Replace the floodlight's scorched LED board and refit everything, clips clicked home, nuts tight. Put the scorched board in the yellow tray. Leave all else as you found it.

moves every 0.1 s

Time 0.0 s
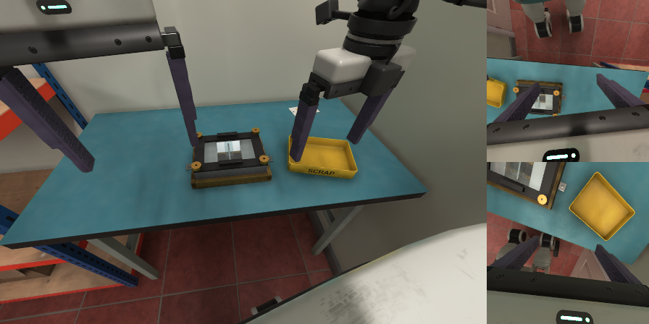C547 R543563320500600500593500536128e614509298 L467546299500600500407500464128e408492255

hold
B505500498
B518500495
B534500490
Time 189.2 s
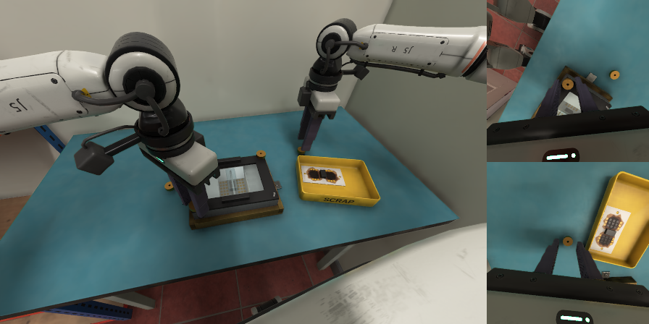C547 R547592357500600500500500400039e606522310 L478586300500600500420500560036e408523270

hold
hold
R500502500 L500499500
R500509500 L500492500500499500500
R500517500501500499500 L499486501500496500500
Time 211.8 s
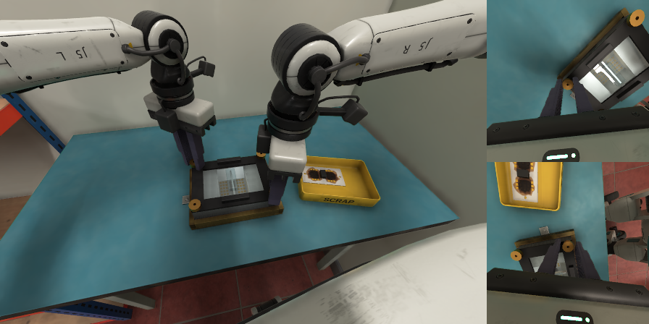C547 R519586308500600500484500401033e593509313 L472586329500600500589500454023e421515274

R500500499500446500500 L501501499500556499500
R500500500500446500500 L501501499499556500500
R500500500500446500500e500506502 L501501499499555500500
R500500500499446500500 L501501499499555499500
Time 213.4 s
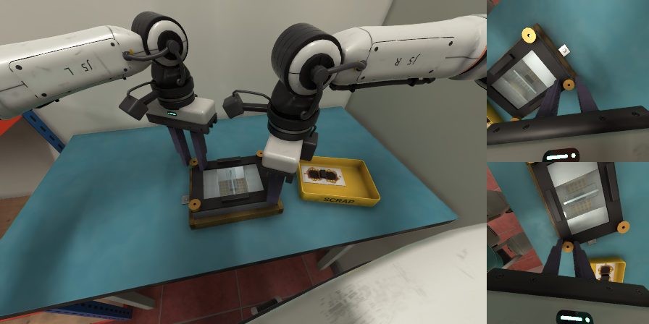C547 R519586308500600500532500595023e594519316 L473586329500600500405500531033e419523276

R501500500500543500500 L499500500500458500500
R501500500500553500500 L500499500500448500500
R500500500500554500500e500493498 L499500500499446500500
R500500500500554500500 L500500500500445500500
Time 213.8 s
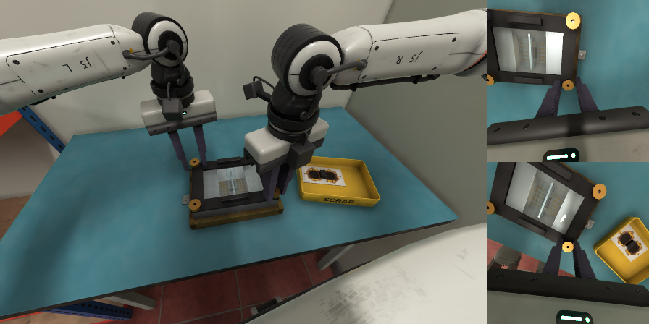C547 R519586308500600500591500541023e594517316 L472586329500600500413500451033e419521276

R500500500500555500500 L500500500500445500500
R500500499500555500500e500492498 L500500500500446500500
R500500499500554500500 L500500501500446500500
R500500499500554500500 L500499500500446500500
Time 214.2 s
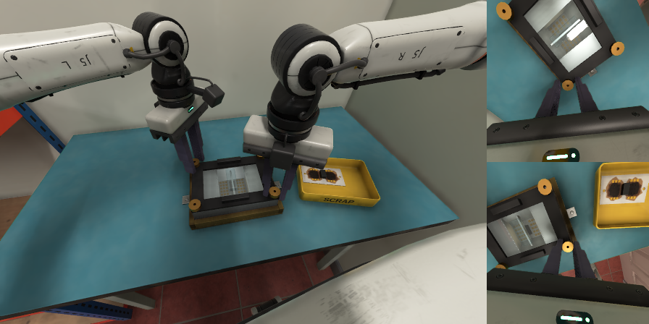C547 R519586308500600500592500460023e594514315 L472586329500600500477500403033e420520275

R500500500500554500500e500493498 L500499500500446500500
R500500500500554500500 L500500500500445500500
R500500500500555500500 L500500500500445500500e501491498
R500500500500555500500 L500500500500446500500
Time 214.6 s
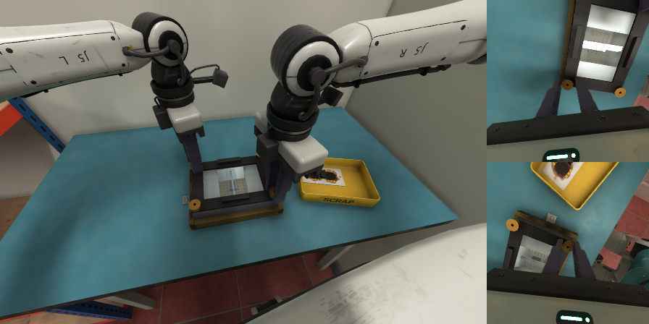C547 R519586308500600500532500405023e593511314 L472586329500600499556500417033e420517275

R500500500500554500500e500492497 L500500500500446500500
R500500500500554500500 L500501500500446500500
R500500500500554500500 L500500500500446500500
R500500500500555500500e499490496 L500500500500446501500
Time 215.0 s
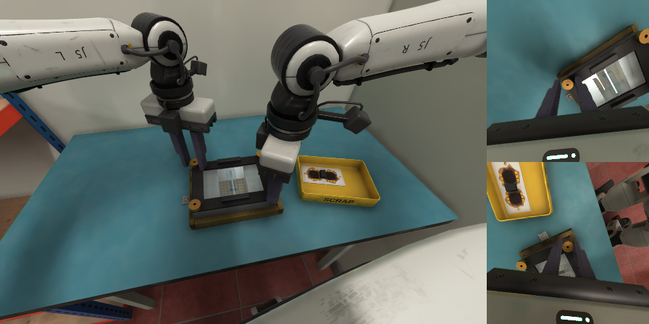C547 R519586308500600500462500407023e593508313 L472586329500600500597500475033e421514274

R500500500500555500500 L501499500500445501500
R500500500500554500500 L500500500500445500500
R500500500501554500500 L500500500500446500500
R500500500501554500500e498490496 L499500500500446500500e504488497
